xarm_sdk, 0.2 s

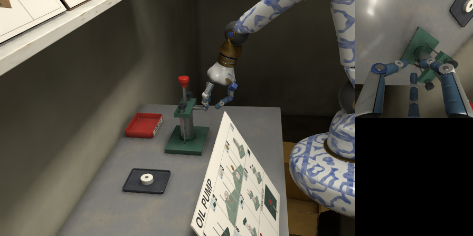R 506 -23 163, 34 7 -94, 92 18 34, 31, tips 0 -24 147, 20 11 147, -20 12 147. Base. Camera 116 1060 721, 38 -80 -47, -92 -40 -8
arm.set_servo_cartesian([506.3, -23.4, 162.6, 160.0, -0.1, 100.8])
arm.set_gripper_position(185)
arm.move_thumb(0.0, -23.7, 146.5)
arm.move_index(20.1, 11.5, 146.7)
arm.move_middle(-20.3, 11.8, 146.6)
base.move(0.0, 0.0, 0.0)

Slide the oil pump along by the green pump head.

arm.set_servo_cartesian([522.8, -21.3, 139.1, 159.7, 0.0, 100.8])
arm.set_gripper_position(187)
arm.move_thumb(0.0, -23.5, 146.4)
arm.move_index(20.3, 11.7, 146.8)
arm.move_middle(-20.5, 12.0, 146.7)
